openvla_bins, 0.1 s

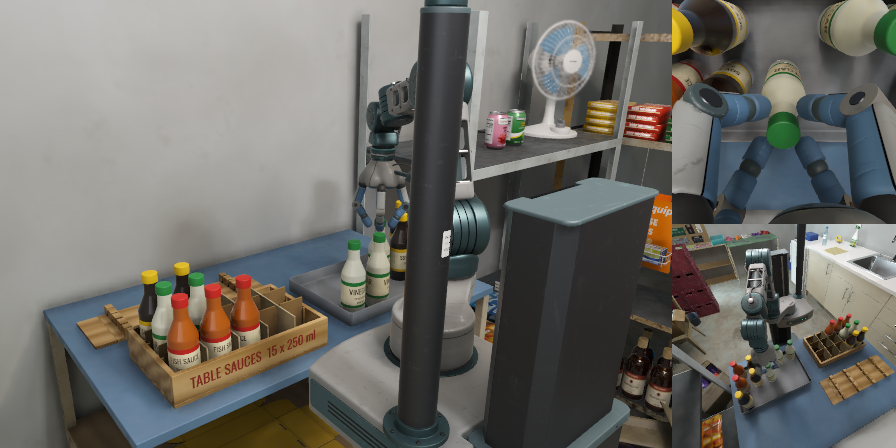R 111 -7 1384, -1 95 32, -100 -4 8, 38, tips 0 -28 157, 28 0 157, 0 28 157, -29 0 158. Base. Camera 613, 1 -95 -32

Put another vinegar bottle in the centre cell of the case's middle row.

128 129 129 128 128 128 36 128 131 126 121 128 124 128 120 124 136 128 125 128 128 128
